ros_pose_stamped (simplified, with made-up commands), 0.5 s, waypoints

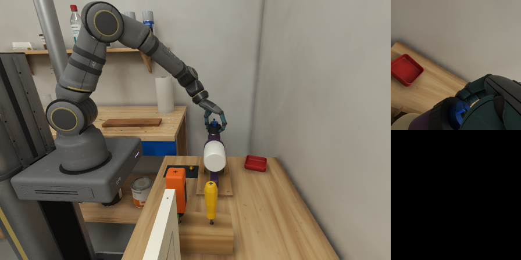R 468 195 206, -1 0 -100, 91 -41 -1, 43, tips 13 11 105, 17 67 105, 2 66 105. Base. Camera 452 -501 486, -8 92 -38, 100 7 -2
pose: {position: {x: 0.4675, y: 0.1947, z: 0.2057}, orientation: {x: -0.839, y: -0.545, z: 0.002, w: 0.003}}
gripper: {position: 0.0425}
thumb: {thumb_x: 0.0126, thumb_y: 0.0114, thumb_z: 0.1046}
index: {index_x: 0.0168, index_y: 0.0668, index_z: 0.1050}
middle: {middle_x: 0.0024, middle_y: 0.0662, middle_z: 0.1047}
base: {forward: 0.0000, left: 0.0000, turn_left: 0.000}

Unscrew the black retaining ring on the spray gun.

pose: {position: {x: 0.4662, y: 0.1935, z: 0.2036}, orientation: {x: -0.447, y: -0.894, z: 0.004, w: 0.001}}
gripper: {position: 0.0290}
thumb: {thumb_x: 0.0117, thumb_y: 0.0236, thumb_z: 0.1027}
index: {index_x: 0.0174, index_y: 0.0588, index_z: 0.1043}
middle: {middle_x: 0.0035, middle_y: 0.0618, middle_z: 0.1041}
base: {forward: 0.0001, left: -0.0001, turn_left: 0.000}
